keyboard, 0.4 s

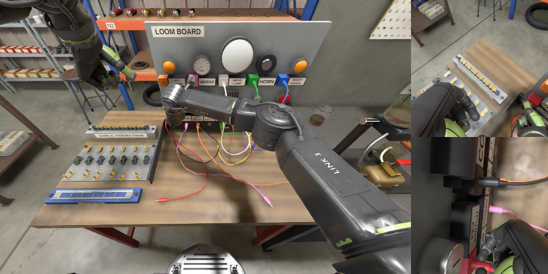R -166 411 536, -68 38 63, 50 87 1, 1, tips 14 36 105, 18 57 109, 6 46 62, -10 44 55, -22 42 50. L -206 197 378, 47 85 23, 85 -37 -37, 11, tips 18 -28 107, 18 -65 108, 7 -44 74, -10 -40 66, -22 -39 59. Base. Head 0 47. Camera 546, 0 73 68, 100 0 0

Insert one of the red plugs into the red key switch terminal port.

R> f1 s7 x1 thumb -2 -14 8 index -3 14 9 middle 0 -1 5 ring 0 -1 3 little 1 -2 5 L> f1 w2
